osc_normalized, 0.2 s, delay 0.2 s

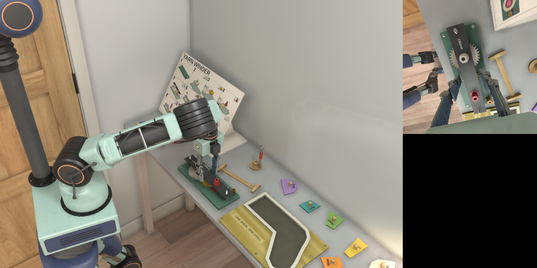R 476 121 60, -1 0 -100, 97 24 -1, 54. Base. Camera 23 -921 1176, 29 72 -63, 93 -38 0

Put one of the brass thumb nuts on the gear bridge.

[-0.028, 0.201, 0.136, 0.001, -0.001, 0.170, 0.40, 0.000, 0.000, 0.000]
